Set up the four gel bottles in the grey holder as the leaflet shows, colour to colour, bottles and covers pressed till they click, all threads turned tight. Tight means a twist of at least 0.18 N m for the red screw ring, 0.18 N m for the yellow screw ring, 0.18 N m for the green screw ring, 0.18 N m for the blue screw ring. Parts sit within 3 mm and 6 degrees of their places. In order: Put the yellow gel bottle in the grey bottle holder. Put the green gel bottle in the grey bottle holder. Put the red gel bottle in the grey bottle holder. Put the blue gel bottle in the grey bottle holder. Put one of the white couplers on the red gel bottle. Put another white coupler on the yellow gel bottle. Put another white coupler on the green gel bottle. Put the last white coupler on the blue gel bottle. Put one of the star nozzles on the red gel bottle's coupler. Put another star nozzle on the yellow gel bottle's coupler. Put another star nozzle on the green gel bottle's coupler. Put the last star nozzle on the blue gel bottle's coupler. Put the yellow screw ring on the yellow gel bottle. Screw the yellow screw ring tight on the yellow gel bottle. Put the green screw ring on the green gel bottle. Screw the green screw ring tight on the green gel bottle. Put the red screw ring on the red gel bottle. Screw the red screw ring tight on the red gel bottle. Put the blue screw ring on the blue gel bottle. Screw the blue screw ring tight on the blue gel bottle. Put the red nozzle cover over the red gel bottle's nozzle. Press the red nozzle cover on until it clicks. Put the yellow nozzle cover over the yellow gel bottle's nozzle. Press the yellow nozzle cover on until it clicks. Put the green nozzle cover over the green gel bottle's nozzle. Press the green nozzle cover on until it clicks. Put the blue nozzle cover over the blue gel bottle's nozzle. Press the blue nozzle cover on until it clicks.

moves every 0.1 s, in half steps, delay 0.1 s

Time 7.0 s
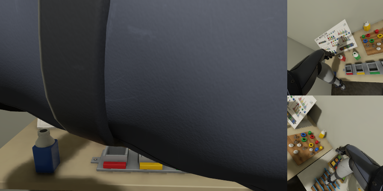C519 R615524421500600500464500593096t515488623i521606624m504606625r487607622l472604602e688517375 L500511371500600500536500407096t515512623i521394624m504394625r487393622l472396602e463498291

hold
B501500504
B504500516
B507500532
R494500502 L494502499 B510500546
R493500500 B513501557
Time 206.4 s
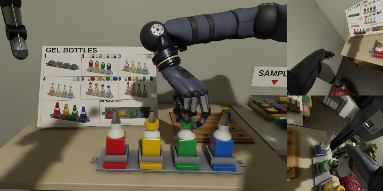C519 R531560381500600500573500432031t515522625i524569625m507568626r490540566l479539560e585501410 L456511327500600500574500433096t515512623i521394624m504394625r487393622l472396602e459499240

Ri500496500m500501499
Rt500503499i499501500m500497499
R500500500500522500500t501510499i499499500m500494499r500500499l500500499
R500500500500550500500t501514497i499495499m499492498r500500497l501500497e532500513
R500500500500578500500
R500500500500596500500t501513497i499494498m499492497r500500497l501500497e576500522
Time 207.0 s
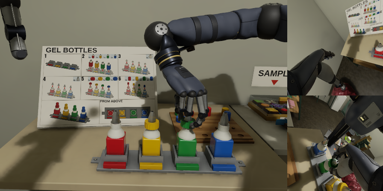C519 R531560381500600500546500411029t515524624i524568625m506568625r490540564l479539557e592501413 L456511327500600500574500433096t515512623i521394624m504394625r487393622l472396602e459498240

R502500499500604500500t501513497i499493498r500500497l500500497
R502500499500606500500t501515497i499493498m500491497r500500497e595492515
R500500500500608500500t501517496i499492498m500490497r500500497l500500498
R500500500501608502500t502518496r500500497l500501498e591478501
R502500499501600502500l500501498
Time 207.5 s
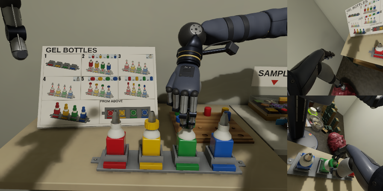C519 R531560380501600500450501413028t515524624i524567625m506567625r490540559l479540554e616499416 L456511327500600500574500433096t515512623i521394624m504394625r487393622l472396602e459499239

R502500499501590502500r500501498l500501498
R500500500500580500500e538462490
R500500500500570500500
R500500500500564500500r499501499l500501499
R500500500500562500500e508488497
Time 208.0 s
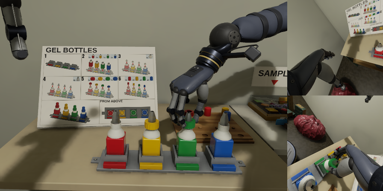C519 R531560380500600500405500469028t515524624i524567625m506567625r490541557l478541551e626489413 L456511327500600500574500433096t515512623i521394624m504394625r487393622l472396602e459499240

R501500502500562500500e502518503
R499500503500566500500r500501499
R499500503500572500500
R501500502502580499500t500515496i499493498r500502499
R501500502500592500500t500513497m500491497
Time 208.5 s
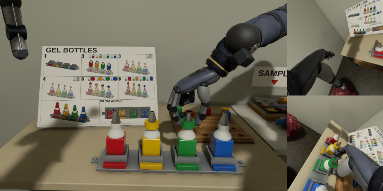C519 R531560381500600500405500532028t515524624i524568625m506567626r490542556l478541551e621492414 L456511327500600500574500433096t515512623i521394624m504394625r487393622l472396602e459499240

R503502501500602500500t500512497i499494499
R502502499500606500500t500514497i499493499e384484486
R502502499500608500500t500516496i499492498m500490496e378472473
R502500499501610497500t500517496m500489496
R502502499501610497500e396490464
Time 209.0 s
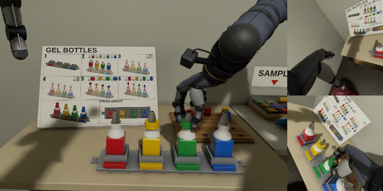C519 R531561381499600500475500597028t515524624i524567625m506567626r490543556l478541551e592488410 L456511327500600500574500433096t515512623i521394624m504394625r487393622l472396602e459499240

R502502499499608498500e413472456
R503500498499598498500e430454450
R502502499499582498500e452466462
R502500499500556500500e472480475
R502500499500526500500
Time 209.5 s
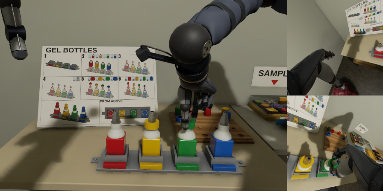C519 R531561381500600500552500585028t515524624i525567625m507567626r490543556l478541551e576480400 L456511327500600500574500433096t515512623i521394624m504394625r487393622l472396602e459499240

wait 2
Rt500509498i499496499m500494498
Rt500501500i500499500m500499500
Rt500499500i500501500m500501500
R502500499498494501500t500498500i500503500m500502500
R500500500498474501500t500497500i500504500m500503500
R500500500500450500500t500494500i500506500m500508500r500499502l500499501
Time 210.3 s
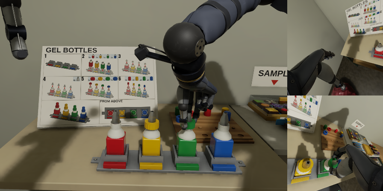C519 R531561381500600500551500586033t515522625i525570625m507570626r490543556l478541551e577480400 L456511327500600500574500433096t515512623i521394624m504394625r487393622l472396602e459499240

R501500502500424500500t500496500i499505500r500498503l500499503e536484512
R501500502500406500500m500504500r500498506
R500498500500398500500r500499504l501499506
R500498500500396500500l501500504e586494530
R502500499498396501500r500500502l500500503
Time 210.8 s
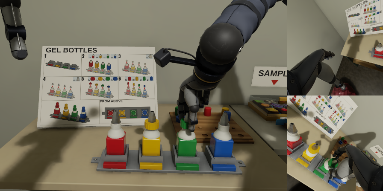C519 R531561381501600500474500597043t515518625i524576625m507577626r490541561l478540556e593477406 L456511327500600500574500433096t515512623i521394624m504394625r487393622l472396602e459499239

R502500499498396501500r500500502l500500502e612512530
R503500501501396502500r500500502
R501498502501398502500r500500502e603516512
R501500502498412501500r500500502
R498500501498426501500l501499501e545486492
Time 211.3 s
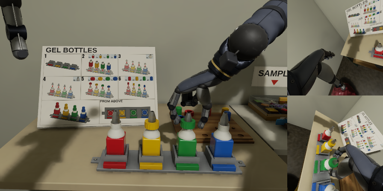C519 R531561381501600501406500534044t515517625i524576625m507577626r490541564l478540559e619481411 L456511327500600500574500433096t515512623i521394624m504394625r487393622l472396602e459499240

R498500501498432501500r500499501
R498498501500438500500r500499501
R499498503500446500500e510512505
R499498503500450500500e517550520
R501500502500448500500e515572524
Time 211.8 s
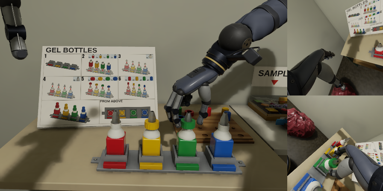C519 R531561381501600500403501477044t515517625i524576625m507577626r490540566l479539560e623481411 L456511327500600500574500433096t515512623i521394624m504394625r487393622l472396602e459498239

R500502500500438500500e506584525
R500500500498428501500e492588521
R500500500498420501500e475576516
R502500499500408500500
R500500500500400500500
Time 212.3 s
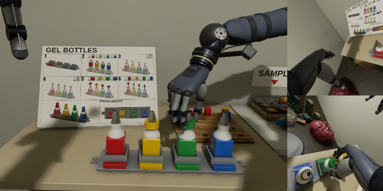C519 R531561381500600500430500428044t515517625i524576625m507577626r490540566l479539560e622499416 L456511327500600500574500433096t515512623i521394624m504394625r487393622l472396602e459499240

R499500498500396500500
R499500498500394500500e405510492
R500500500500394500500
R500500500501400502500e412494481
R500502500500416500500e428486480
